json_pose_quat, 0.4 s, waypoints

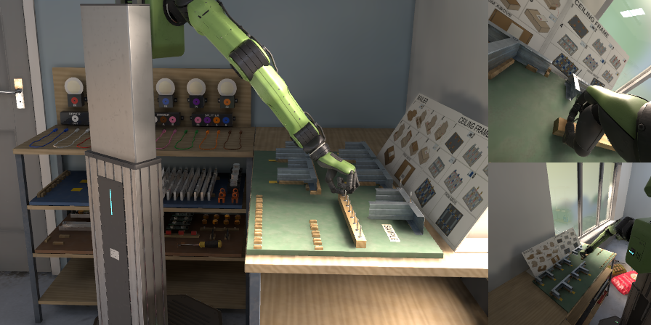R 183 -662 39, -2 -14 -99, 34 -93 12, 0, tips 18 38 106, 20 52 108, 7 44 68, -10 41 60. Base. Camera -1170 -1393 579, 74 61 -28, 64 -77 0
{"arm": {"position": [0.183, -0.662, 0.039], "rotation": [0.066, 0.983, 0.173, -0.022], "gripper": 0.000, "thumb": [0.018, 0.038, 0.106], "index": [0.020, 0.052, 0.108], "middle": [0.007, 0.044, 0.068], "ring": [-0.010, 0.041, 0.060]}, "base": [0.000, 0.000, 0.000]}

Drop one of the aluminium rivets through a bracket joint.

{"arm": {"position": [0.182, -0.663, 0.057], "rotation": [0.066, 0.981, 0.180, -0.021], "thumb": [0.018, 0.041, 0.105], "index": [0.020, 0.049, 0.106], "ring": [-0.010, 0.042, 0.059]}}
